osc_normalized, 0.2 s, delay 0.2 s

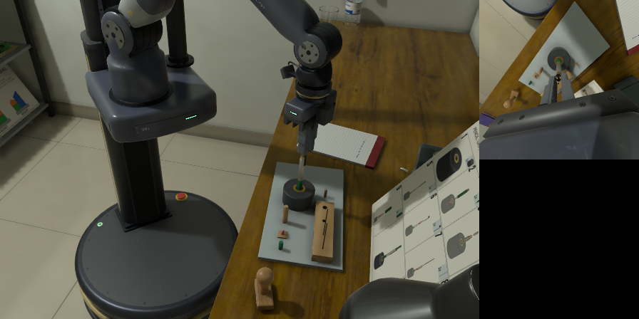R 483 222 168, 1 0 -100, -32 95 -1, 11. Base. Camera 1078 -259 716, -69 38 -61, 47 88 1

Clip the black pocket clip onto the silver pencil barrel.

[-0.001, 0.002, -0.037, 0.000, 0.000, 0.000, 1.00, 0.000, 0.000, 0.000]
